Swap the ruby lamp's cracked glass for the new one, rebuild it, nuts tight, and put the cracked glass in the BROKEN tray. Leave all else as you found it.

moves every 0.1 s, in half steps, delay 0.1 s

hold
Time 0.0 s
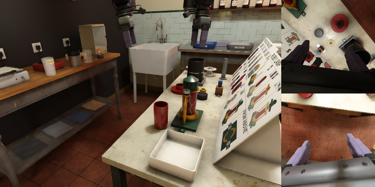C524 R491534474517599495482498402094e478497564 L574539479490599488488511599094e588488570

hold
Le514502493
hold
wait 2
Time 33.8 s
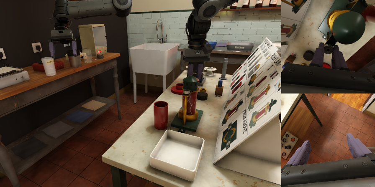C524 R407543468512582444402500479094e481487497 L557565424500600500400500495024e621463408

L497500501499384502500
L497500501500386500500e513522518
L497500501500386500500
L497500501499384502500
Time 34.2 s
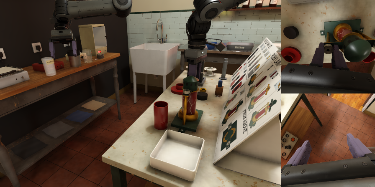C524 R407543468512582444402500479094e481487497 L557565424501600500450500414024e625470413

L497500501499384502500
L497500501499384502500
L497500501499386502500
L497500501500386500500e508518521
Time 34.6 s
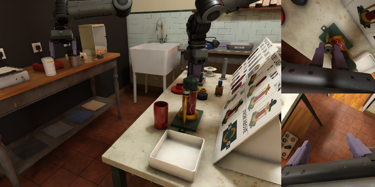C524 R407543468512582444402500479094e481487498 L557565424500600500525500403024e627474418

L498500499502386501500
L498500499499394502510
L498500499499434502508
hold
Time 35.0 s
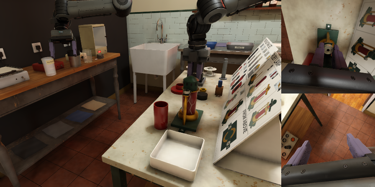C524 R407543469512582444402500480094e481487497 L557565424500600500587500451024e628479423

hold
L500500500500508500500
L502500501500548500500
L500500500500592500500
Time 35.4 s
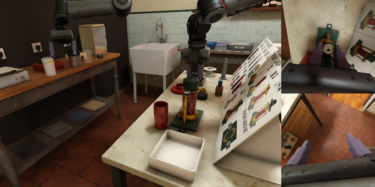C524 R407543468512582444402500480094e481487497 L556565424500600500585500448032e629479424

L500500500500612500500
L500500500500614500500
L500500500500614500500
L500500500500614500500e488472471
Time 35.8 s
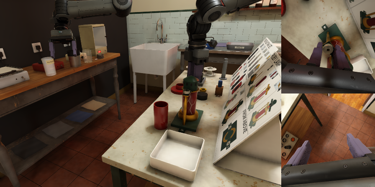C524 R407543468512582444402500479094e481487497 L556565424500600500518500402032e628475419

L500500500500614500500
L500498500500614500500
L502498501500614500500
L500500500500614500500
